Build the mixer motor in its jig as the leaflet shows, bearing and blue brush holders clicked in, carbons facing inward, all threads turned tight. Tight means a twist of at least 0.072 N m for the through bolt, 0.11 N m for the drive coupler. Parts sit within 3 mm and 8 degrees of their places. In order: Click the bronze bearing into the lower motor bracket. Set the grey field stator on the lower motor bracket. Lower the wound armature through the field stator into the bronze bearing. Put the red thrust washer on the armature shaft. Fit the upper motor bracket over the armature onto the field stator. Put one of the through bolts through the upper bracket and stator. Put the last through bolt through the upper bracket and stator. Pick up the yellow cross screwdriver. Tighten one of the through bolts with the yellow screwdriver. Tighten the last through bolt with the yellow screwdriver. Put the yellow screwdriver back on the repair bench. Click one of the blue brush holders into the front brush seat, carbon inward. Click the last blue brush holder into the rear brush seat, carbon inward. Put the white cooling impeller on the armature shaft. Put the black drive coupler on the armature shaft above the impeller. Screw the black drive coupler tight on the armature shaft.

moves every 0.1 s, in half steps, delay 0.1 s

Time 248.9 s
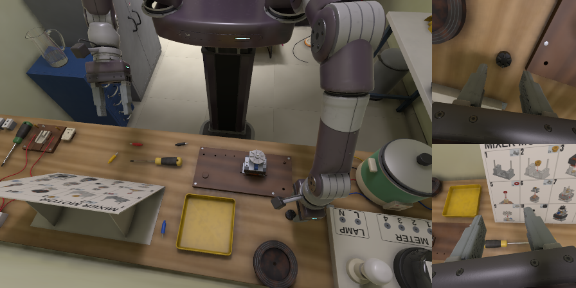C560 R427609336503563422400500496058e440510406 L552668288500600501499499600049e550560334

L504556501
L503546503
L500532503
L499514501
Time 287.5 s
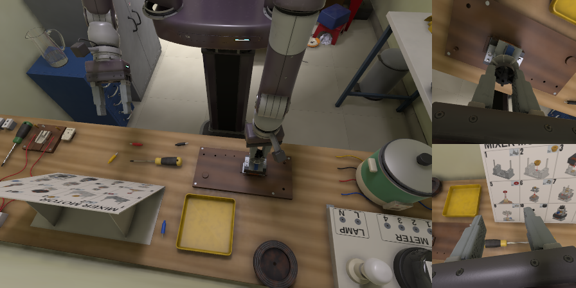C560 R427609337503563422400500496058e440510406 L526649328500600499400500493027e531525349

L503502503
hold
L501502504
hold
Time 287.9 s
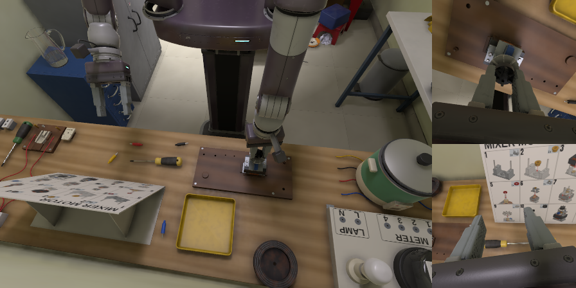C560 R427609336503563423400500496058e440510406 L526649328500600500400500493027e531525349

L501502504500500500517
hold
hold
hold
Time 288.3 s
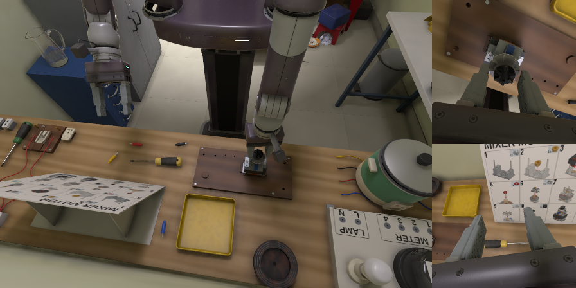C560 R427609336503563423400500496058e440510406 L526649328500600500400500493044e531525349

L501494501
L501474501
L507454502499500499500
L530448496489502500500
